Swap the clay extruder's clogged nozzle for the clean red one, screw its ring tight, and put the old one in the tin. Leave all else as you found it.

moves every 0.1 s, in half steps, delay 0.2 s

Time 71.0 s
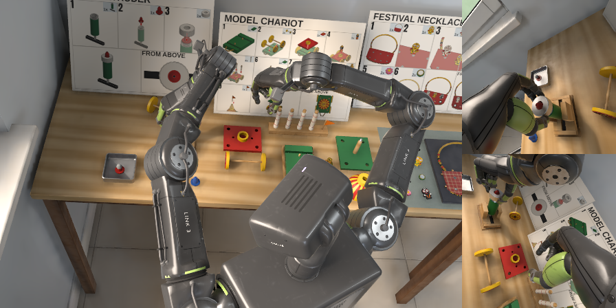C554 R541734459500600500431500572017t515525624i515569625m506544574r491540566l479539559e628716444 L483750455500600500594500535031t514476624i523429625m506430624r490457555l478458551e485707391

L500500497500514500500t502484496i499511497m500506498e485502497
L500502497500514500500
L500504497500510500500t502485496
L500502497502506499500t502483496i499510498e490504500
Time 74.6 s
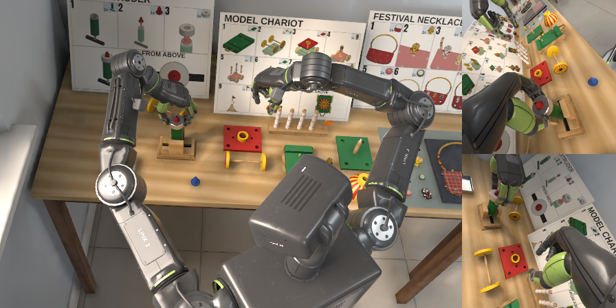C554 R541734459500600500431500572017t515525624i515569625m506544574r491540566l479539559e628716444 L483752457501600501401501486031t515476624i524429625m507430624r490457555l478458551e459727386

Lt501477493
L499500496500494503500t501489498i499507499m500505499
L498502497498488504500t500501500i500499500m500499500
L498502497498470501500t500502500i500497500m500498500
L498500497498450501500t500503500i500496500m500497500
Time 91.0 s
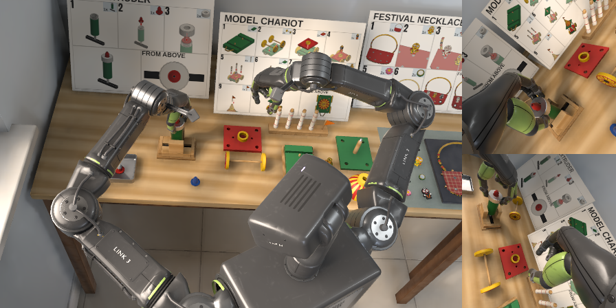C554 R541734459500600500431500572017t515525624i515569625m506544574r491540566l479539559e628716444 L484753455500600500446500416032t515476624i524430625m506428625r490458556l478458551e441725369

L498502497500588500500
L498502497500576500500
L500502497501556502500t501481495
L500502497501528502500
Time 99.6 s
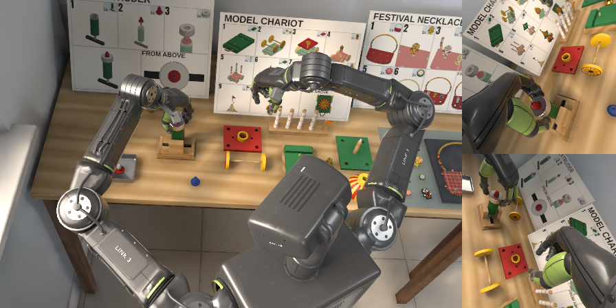C554 R541734459500600500431500572017t515525624i515569625m506544574r491540566l479539559e628716444 L483753455499600499450499413040t516480624i524426625m506425625r490458557l478458552e441725369

L500496500500404500500l500500501
L500498500500404500500r500500502e532450516
L503498500500404500500r500501501l500501501
L500496500500402500500r500501503l500500501
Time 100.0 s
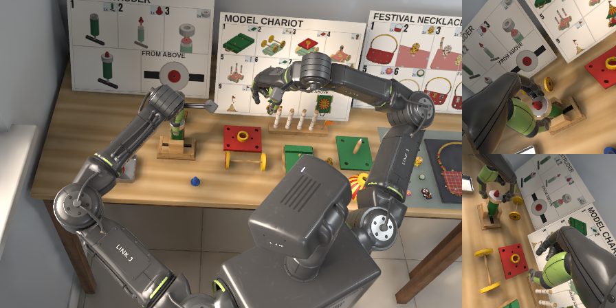C554 R541734459500600500431500572017t515525624i515569625m506544574r491540566l479539559e628716444 L483753455500600499519499402041t515481624i524426625m506425625r490458559l478458553e444715369

L500496500499402498500r500502503l501502503
L500498500497402500500i500499500r500502503l501501502e576474553
L500498500497402500500r500501503l500501502
L502496499498402501500l500500502e587492552
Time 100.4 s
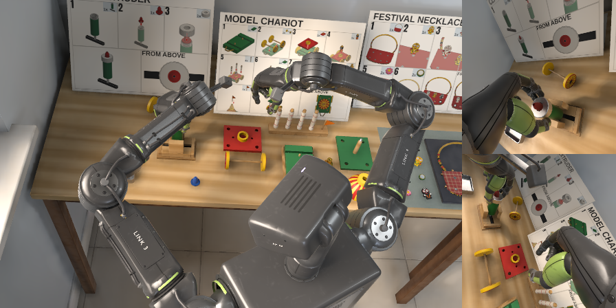C554 R541734459500600500431500572017t515525624i515569625m506544574r491540566l479539559e628716444 L483753456501600500579500439041t515481624i524426625m506425625r490460563l478460556e457708378

L500500497497404500500
L500498497497408500500r500500501l501501502e589512548
L500500497497420500500r500500501l501501502e586508537
L500500497498440501500e578500526
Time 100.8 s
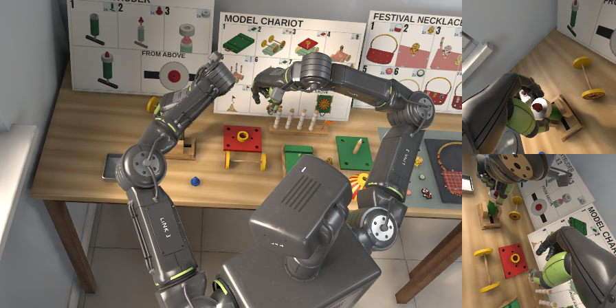C554 R541734459500600500431500572017t515525624i515569625m506544574r491540566l479539559e628716444 L483752456500600500600500507042t515481624i524425625m506425625r490460565l478460558e475709389

L500498497500468500500
hold
L498498497
L498498497500500500500
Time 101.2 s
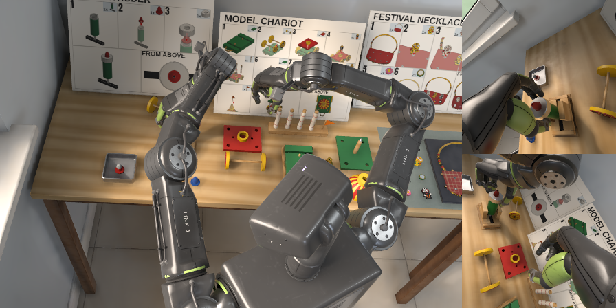C554 R541734459500600500431500572017t515525624i515569625m506544574r491540566l479539559e628716444 L484752456500600500594500535042t515481624i524425625m506425625r490460566l479461560e485709392

hold
Lt500496500i500505500m500505500
L500498497500504500500
L499498498500512500500i500505500m500505500
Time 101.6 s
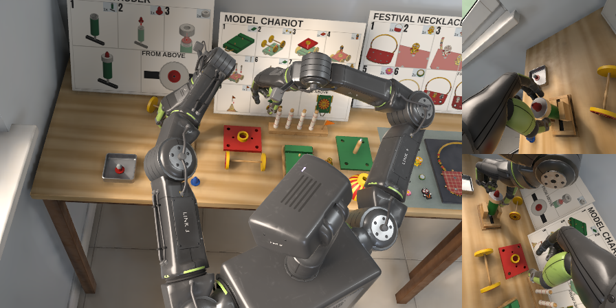C554 R541734459500600500431500572017t515525624i515569625m506544574r491540566l479539559e628716444 L483752456500600500594500535040t515480624i524426625m506426625r490460566l479461560e485709392

L499498498500530500500t500501500i500499500m500501499
L500498497502548499500t501486498i499506499m500507498r500499499l500500499
L501498494502568499500t502472492i498513497m500514495r500500497l500500497
L501500494502584499500t502468490i498515496m500516495l501500497
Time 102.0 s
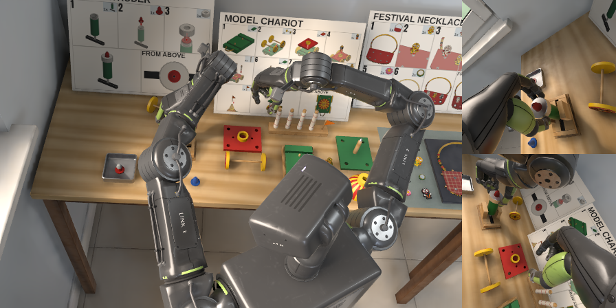C554 R541734459500600500431500572017t515525624i515569625m506544574r491540566l479539559e628716444 L483752456500600500599500514034t516478624i524429625m506429625r490460565l479461559e479706389

L499500496503592500500t501477493i499511497m500512496r500500497
L499500496502592499500t501478493i499510497r500500497l501499498
L499500496502592499500m499511496l500500498
L499502496502594499500t500479494i499509498r500500497l500500498
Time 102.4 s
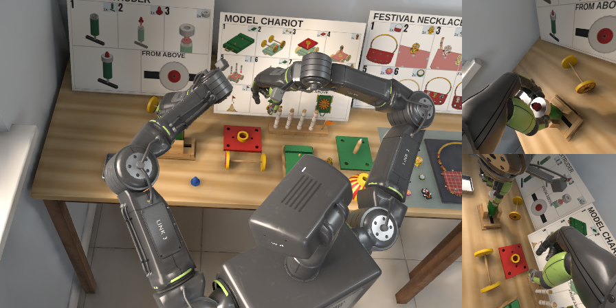C554 R541734459500600500431500572017t515525624i515569625m506544574r491540566l479539559e628716444 L484753456500600500587500451032t516476624i524431625m506429625r490460562l479461556e462703379

L499502496502592499500t500481495m500510497l500500498
L499502496502592499500i499508498r500499497l500499498
L499502496502592499500m500509497l500499498
L499502496500592500500t499482495l500499498
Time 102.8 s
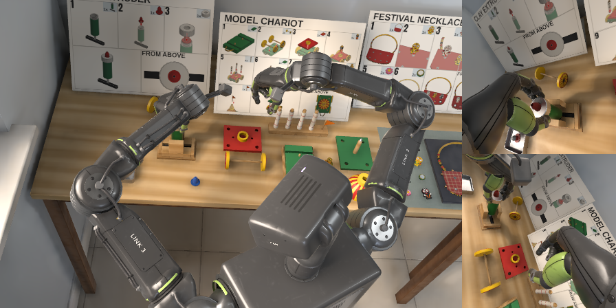C554 R541734459500600500431500572017t515525624i515569625m506544574r491540566l479539559e628716444 L484753456500600500534500406032t516476624i524430625m506429625r491460559l479460553e447710369

L498502497500592500500r499499499
L496500498500592497500i499509498m500510497l500499499
L495500496500586497500t500480495i499510498m500511497r499499499
L496502498502570499500t500479494r500499499
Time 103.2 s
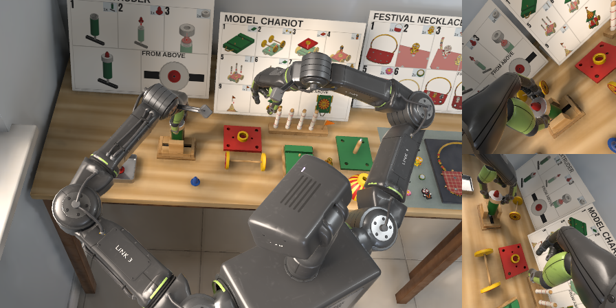C554 R541734459500600500431500572017t515525624i515569625m506544574r491540566l479539559e628716444 L484753455499600500467499406032t515476624i523430625m506429625r490459557l478459551e440720367

L498502497502548499500t500480494r500498499
L498502497500524500500t500481495
L499502498
hold
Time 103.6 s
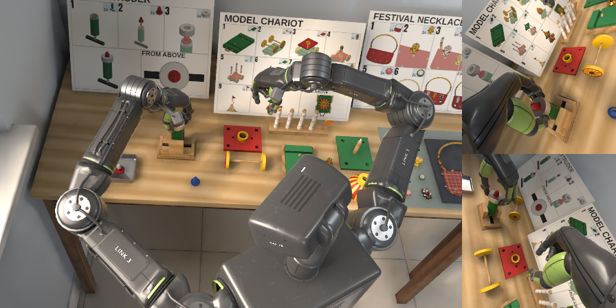C554 R541734459500600500431500572017t515525624i515569625m506544574r491540566l479539559e628716444 L484754455500600500434500425032t515476624i524430625m506428625r490457556l478458551e442726370

hold
L498502497499496498500t500490498i499505499m500506498
L499502498499488498500t500499500i500501500m500501500
L499500498500470500500t500502500i500498500m500498500
L499500498498452501500t500503500i500496500m500497500
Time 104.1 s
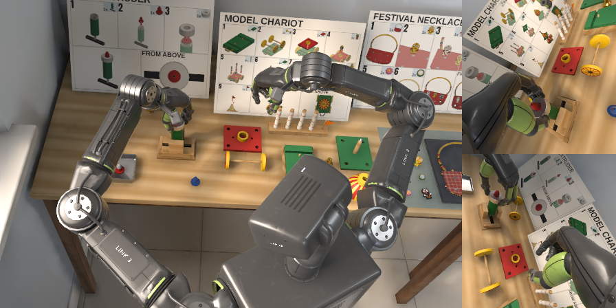C554 R541734459500600500431500572017t515525624i515569625m506544574r491540566l479539559e628716444 L484754455500600500435500424033t515476624i524430625m506428625r490457556l478458551e441726370

L500498497498446501500e495470484
L500496497500446500500
L500494497502444499500
L502494499500446500500r500501501l500500501
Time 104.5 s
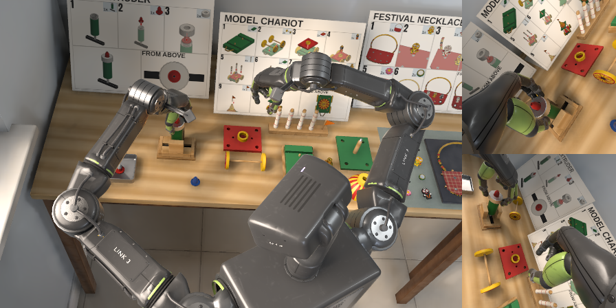C554 R541734459500600500431500572017t515525624i515569625m506544574r491540566l479539559e628716444 L484754455500600500464499407039t515479624i524426625m506425625r490457556l478458551e440721367

L502496499500444500500l500501501e516464505
L502496499500448500500
L499496498500468500500
Lr500500501l501500501
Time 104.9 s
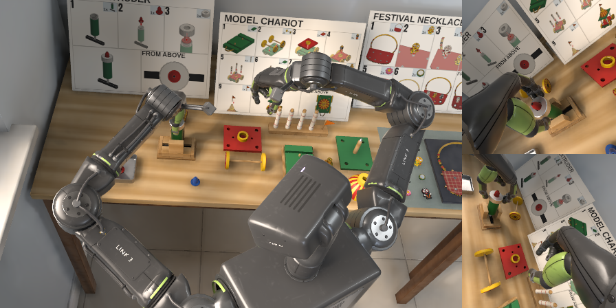C554 R541734459500600500431500572017t515525624i515569625m506544574r491540566l479539559e628716444 L484753455500600500505500400040t515480624i524426625m506425625r490458557l478459552e443714367

L499498498t501501500r500500502
Ll500500502
Lr500503504l501503503
L500498497i500499500r500503504l500501505
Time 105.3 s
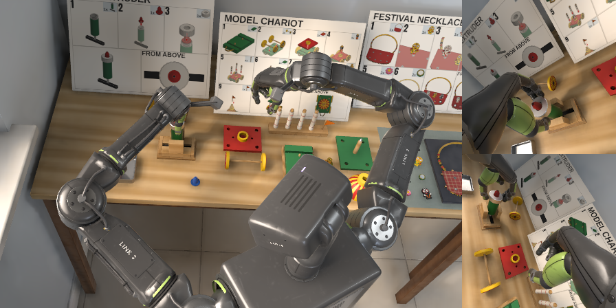C554 R541734459500600500431500572017t515525624i515569625m506544574r491540566l479539559e628716444 L484753455500600500514500401040t515480624i524426625m506425625r490458558l478459553e444713368

Lr500502504
L500500497
Lr500500502l501500502
L500498497
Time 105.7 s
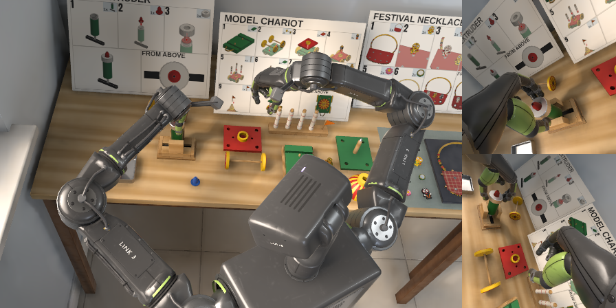C554 R541734459500600500431500572017t515525624i515569625m506544574r491540566l479539559e628716444 L484753455500600500514500401041t515481624i524425625m506425625r490461563l478461558e443713368

Lt500501501r500499502
hold
Lt500496500i500505500m500505500
L500498497500502500500t500495500
L500498497500508500500t500494500i500505500m500505500
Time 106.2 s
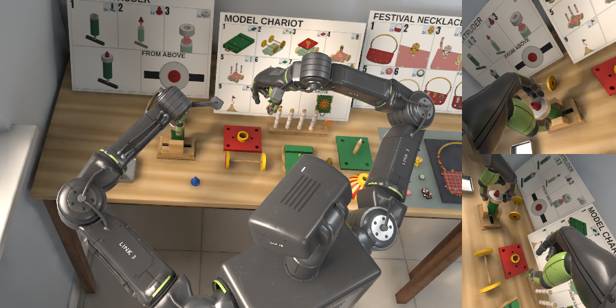C554 R541734459500600500431500572017t515525624i515569625m506544574r491540566l479539559e628716444 L484753455500600500514500401040t515481625i524426625m506426625r490460566l479461559e443713368

L499498496500516500500t499500500i500505500m500500499
L499498496500526500500t500493499i500503500m500504499
L499500496500532500500t501478494i499510497m500512496r500499498l500500498
L499500496502536499500t503465487i498517494m499519493r500500497
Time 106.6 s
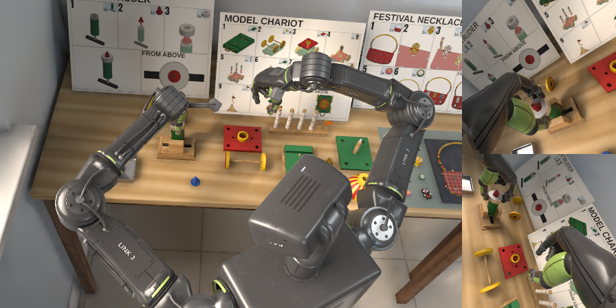C554 R541734459500600500431500572017t515525624i515569625m506544574r491540566l479539559e628716444 L484753455500600500502500400035t515478625i524430626m506427625r490460566l479461559e442715367

L499500496502538499500t503467488i498516495m500517494r500500497l501500497
L498500497500538500500i497516495m500518493r500500497
L499500498500536500500t502474492i497514497m500515495r500500497l501500498
L500500497500536500500r500500497l500500498
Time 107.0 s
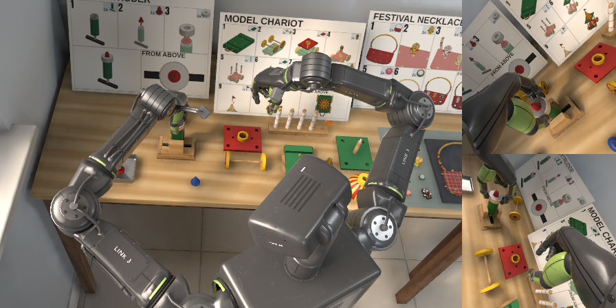C554 R541734459500600500431500572017t515525624i515569625m506544574r491540566l479539559e628716444 L484753455500600500475500403031t516476624i525431625m506429625r490460562l479461556e440720366

L499500496500538500500t502470489i498516495m500517494r500500497l500500498
L498500497500538500500t502466487i498518494m500519493l500500498
L498500497500536500500t503463484i498520493m500521492r500499497l500499498
L498502497500536500500t502466486i497518494m500519493l500499498
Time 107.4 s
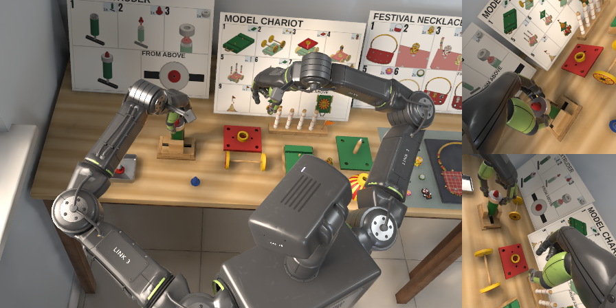C554 R541734459500600500431500572017t515525624i515569625m506544574r491540566l479539559e628716444 L484753455500600500449500414031t516476624i524431625m505429625r490460559l479461554e440724368

L498500497502538499500t502465486
L498500497500538500500t502463485i497520494m500520492r499499499l500499499
L498500497500536500500l500499499
L498500497500536500500r499499499
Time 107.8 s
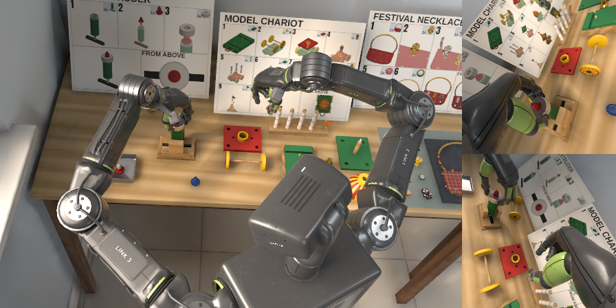C554 R541734459500600500431500572017t515525624i515569625m506544574r491540566l479539559e628716444 L484754455500600500428500431031t516475624i524431625m505429625r490459557l479459552e443727372

L499500496500538500500
L499500496501532502500t501465486i497520494m501520493r500498499
L499500496501522502500
L499500496500516500500
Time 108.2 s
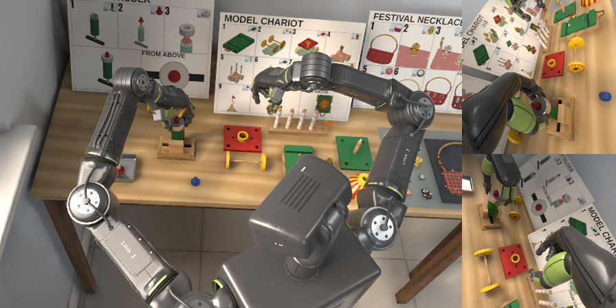C554 R541734459500600500431500572017t515525624i515569625m506544574r491540566l479539559e628716444 L483754455500600500412500452030t518475624i525431625m505429625r490458556l478459551e447729377

L498500494500514500500t498466487i497519494m500519493
L498500494500514500500
L498500494500514500500
L498498497500514500500t496467487i497518494m500518493
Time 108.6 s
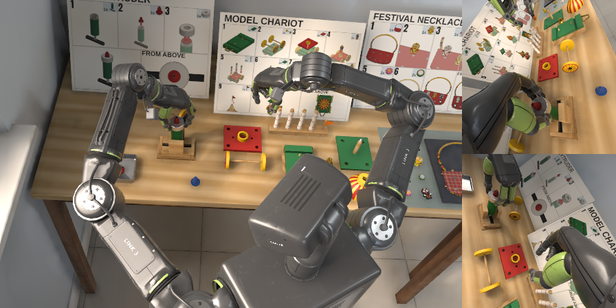C554 R541734459500600500431500572017t515525624i515569625m506544574r491540566l479539559e628716444 L483754455500600500408500461030t519475624i524431625m506429625r490457556l478459551e449729378

L498500497498512501500
L498500497498512501500
L498500497500514500500
L498498497501514502500t495466487i499519494
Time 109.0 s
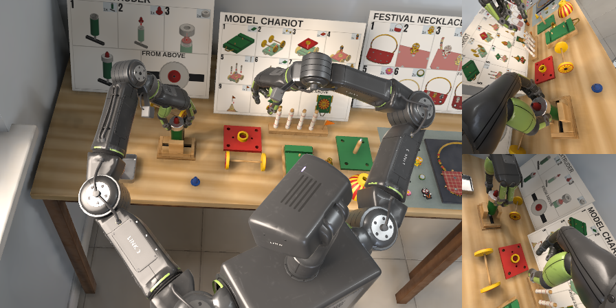C554 R541734459500600500431500572017t515525624i515569625m506544574r491540566l479539559e628716444 L483754455500600499405500469030t519475624i523431625m506429625r490457556l478459551e451729381

L499498498500500500500
hold
L499498496
Lt494466486m500519493
